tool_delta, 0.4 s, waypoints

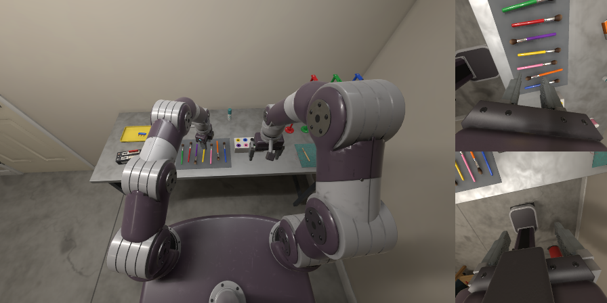R 145 580 372, 0 100 0, 100 0 5, 94. L -115 730 546, -1 100 9, 32 -8 94, 40. Camera 883, 0 83 56, 100 0 0

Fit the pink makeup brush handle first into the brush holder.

R499500500 L506536543496504591500
